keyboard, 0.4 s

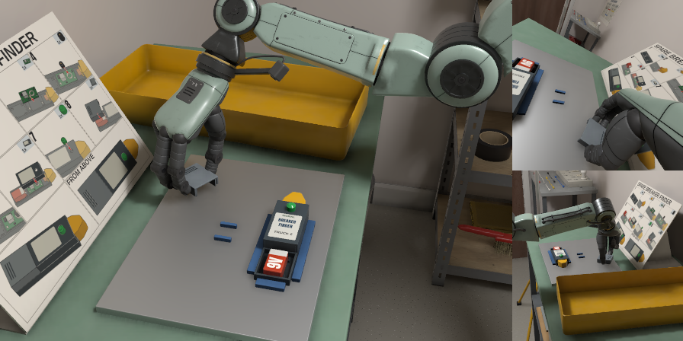R -101 555 804, 0 100 0, -71 0 -71, 43, tips 20 25 148, 31 87 150, 8 87 149, -14 50 68. Camera 600, 0 56 83, 100 0 0

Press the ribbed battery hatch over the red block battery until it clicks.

> a1 f5 s1 q14 l1 x15 ring 0 2 -1
